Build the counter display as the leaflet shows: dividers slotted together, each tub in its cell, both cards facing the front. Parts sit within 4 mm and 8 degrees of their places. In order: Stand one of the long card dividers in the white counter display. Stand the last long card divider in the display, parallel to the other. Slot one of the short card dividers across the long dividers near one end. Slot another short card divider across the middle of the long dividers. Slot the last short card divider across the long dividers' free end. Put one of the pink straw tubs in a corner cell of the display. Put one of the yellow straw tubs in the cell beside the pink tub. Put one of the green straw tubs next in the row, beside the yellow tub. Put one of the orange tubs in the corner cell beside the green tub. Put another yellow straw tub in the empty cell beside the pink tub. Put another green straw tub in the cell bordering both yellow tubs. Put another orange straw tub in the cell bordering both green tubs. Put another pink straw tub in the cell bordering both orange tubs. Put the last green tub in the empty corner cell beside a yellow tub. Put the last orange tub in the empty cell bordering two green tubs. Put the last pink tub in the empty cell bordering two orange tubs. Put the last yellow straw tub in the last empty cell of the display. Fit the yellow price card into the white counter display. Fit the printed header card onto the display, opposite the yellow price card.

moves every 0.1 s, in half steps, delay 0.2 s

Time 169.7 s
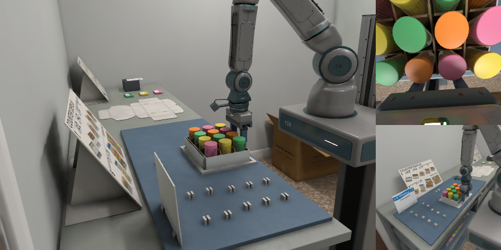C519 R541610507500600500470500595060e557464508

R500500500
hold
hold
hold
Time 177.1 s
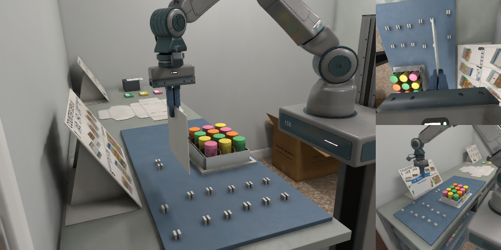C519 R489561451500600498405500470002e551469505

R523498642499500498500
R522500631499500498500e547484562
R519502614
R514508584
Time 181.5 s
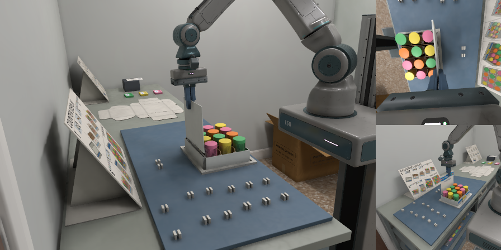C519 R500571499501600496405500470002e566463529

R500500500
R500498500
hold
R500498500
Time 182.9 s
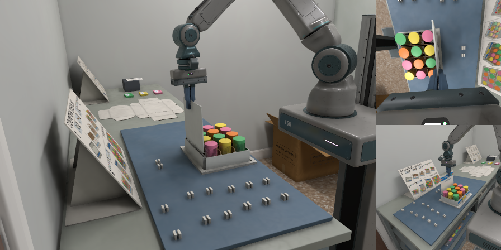C519 R500571500501600496405500470002e566463529

R499512503
R499512503
R499512503
R500510500
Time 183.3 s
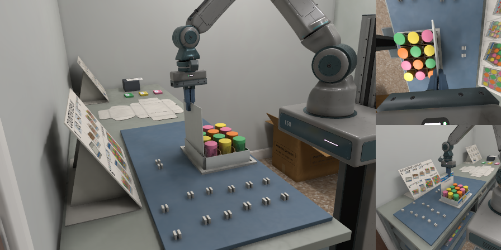C519 R500573500502600496405500469002e565463529

R500510500
R502512499503500501500
R502512499
R501512497503500501500
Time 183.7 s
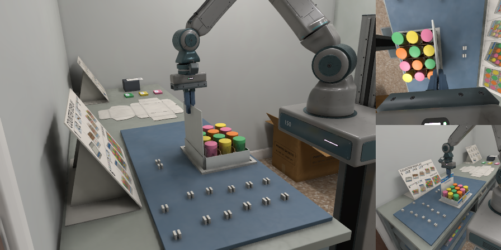C519 R499575500502600496405500470002e564464529

R501510497503500501500
R501512497
R501512497503500501500
R501512497504500502500
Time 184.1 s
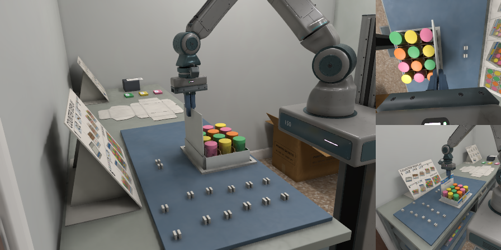C519 R500578499501600498405500470002e562465528

R502510496
R501510497
R500510500
R500512500
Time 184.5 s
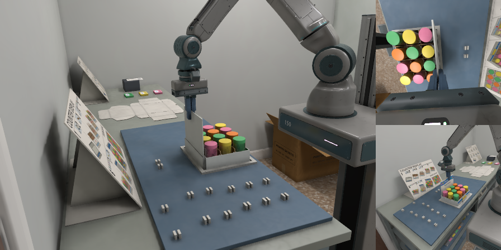C519 R500580499500600500405500470002e562465527

R502512499
R502512499
R500512500
R500512500
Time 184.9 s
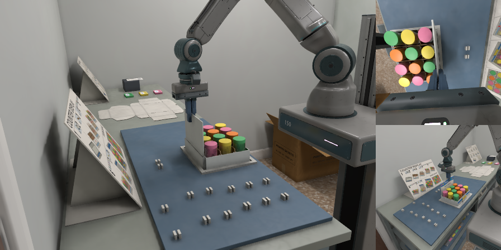C519 R500582498500600500405500470002e560466527

R500512500
R500500500
R500498500
hold
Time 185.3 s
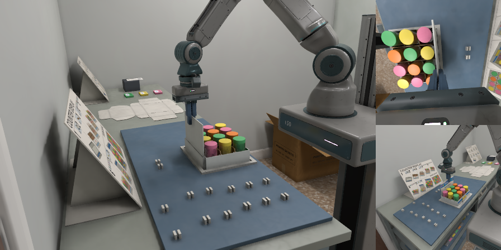C519 R500584498500600500405500470002e559467526

hold
hold
hold
R500498500500500500540
R500498500500500500540
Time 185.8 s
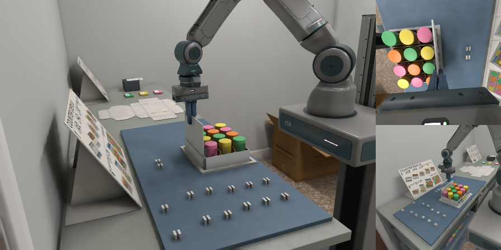C519 R500584498500600500405500470002e559467526

R500498500500500500537
hold
hold
hold
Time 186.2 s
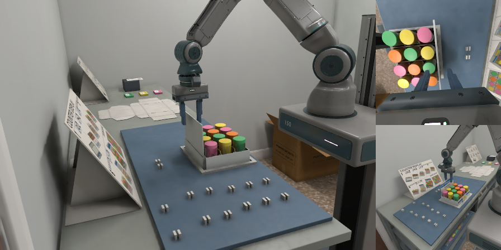C519 R500583498500600500405500470050e560467526

hold
R500492500
R500480500
R508450505
R522416508
R550402515
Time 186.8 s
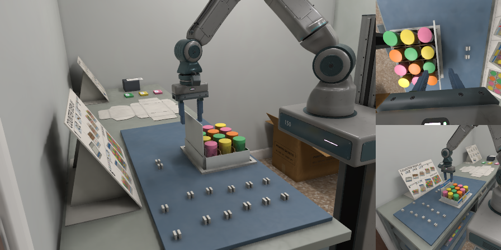C519 R500582498500600500405500470050e561466526

R579410523
R589442528502500499500
R581472526
R557492518
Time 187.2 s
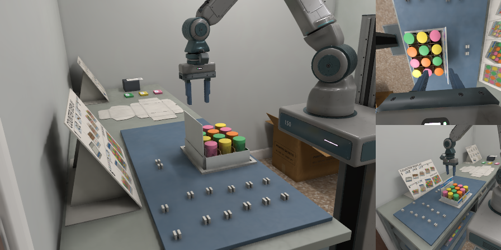C519 R511563502499600500405499470050e582452522

R531498511
R512500504
hold
hold
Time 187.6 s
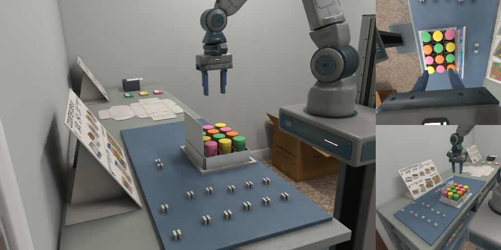C519 R521561505500600500405500470050e590449519

hold
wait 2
R500502500
hold
hold
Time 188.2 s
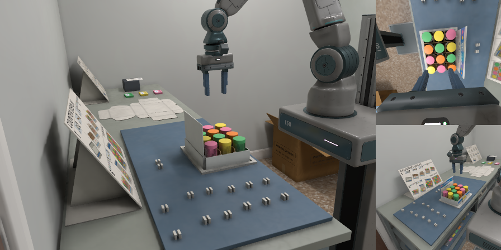C519 R521561505500600500405500470050e590449519

hold
hold
hold
hold
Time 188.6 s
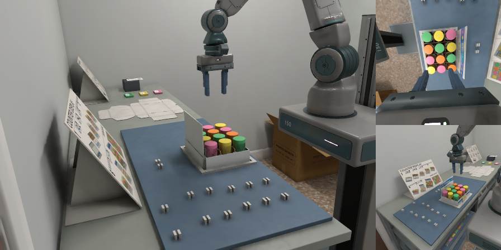C519 R521561505500600500405500470050e590449519

hold
hold
hold
hold
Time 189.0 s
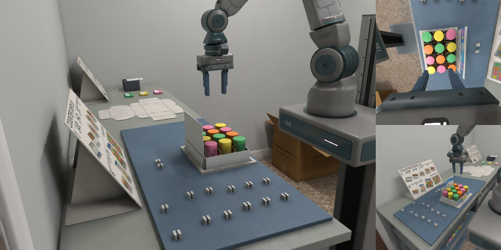C519 R521561505500600500405500470050e590449519

done
